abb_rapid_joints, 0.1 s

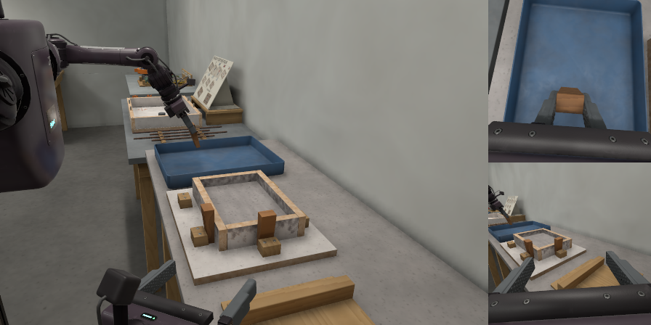R joints 21 112 -95 114 65 46 -104, 339 -374 181, 70 71 -7, 71 -69 11, 110. L joints 106 94 -109 102 -59 -5 -83, 491 503 125, 48 1 -88, 2 -100 1, 35. Torso joints 763. Base. Camera 259 -733 490, 31 88 -37, 95 -33 2
T_ROB_R: MoveAbsJ [21.3,111.8,-94.9,113.7,64.8,46.0,-104.1], vmax, fine, tool0;
T_ROB_R: g_MoveTo 110.0;
T_ROB_L: MoveAbsJ [106.3,94.4,-109.0,101.6,-58.8,-5.5,-83.1], vmax, fine, tool0;
T_ROB_L: g_MoveTo 35.0;
Set_torso [763.3];
Set_base [0.0,0.0,0.0];

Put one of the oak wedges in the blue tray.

T_ROB_R: MoveAbsJ [21.4,112.1,-94.8,114.0,64.8,46.0,-104.0], vmax, fine, tool0;
T_ROB_L: MoveAbsJ [107.5,94.2,-111.7,92.4,-54.9,-1.1,-90.4], vmax, fine, tool0;
T_ROB_L: g_MoveTo 25.5;
Set_torso [761.3];
Set_base [0.1,0.0,0.0];
